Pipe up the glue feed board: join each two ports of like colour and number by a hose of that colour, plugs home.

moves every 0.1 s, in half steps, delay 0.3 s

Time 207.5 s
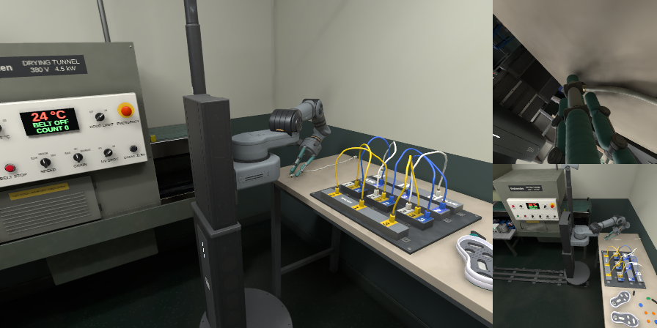C520 R553632567440556443541583538026e574555569

R500490500
R502476498499502494500
R507456493497506484500
R514442483496510472500
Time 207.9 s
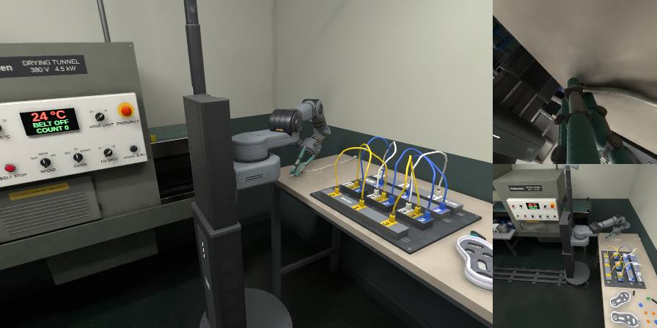C520 R553633567440556443541583538017e573555569

R523444470494518457500
R530458456490526449500
R535478447491530445500
R541492441495534443500e481434414
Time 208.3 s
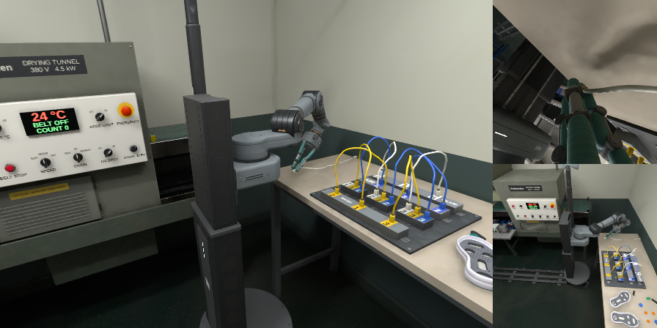C520 R555624565445563445553577535016e572542565

R545496440499534442500e476442410
R550496436503534440500
R556494433507530438500
R564490431511524439500
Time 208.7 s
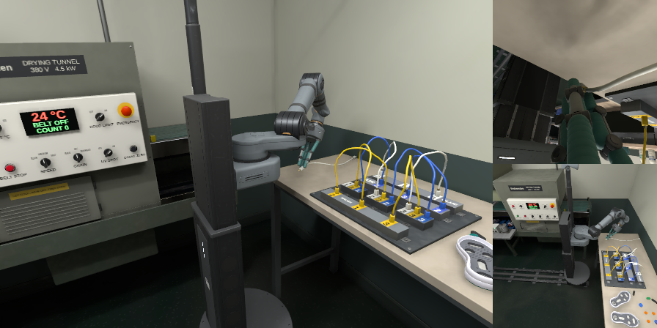C520 R561619556460577450581555520016e568524548

R571478428514520437500
R577466426516516437500
R579454429520514437500
R578450433519514439500
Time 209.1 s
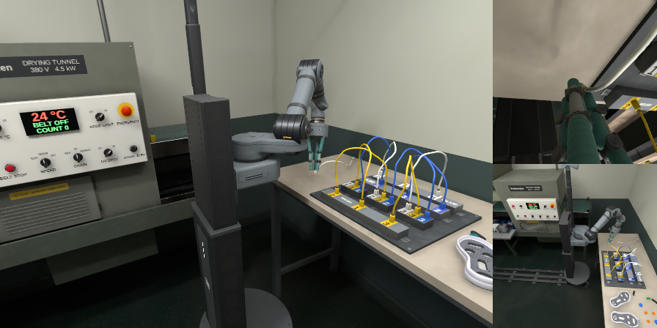C520 R575617540492592462600507498016e561511527

R571466444519512447500
R560492457516510457500
R542516474511508469500
R527530484508506479500
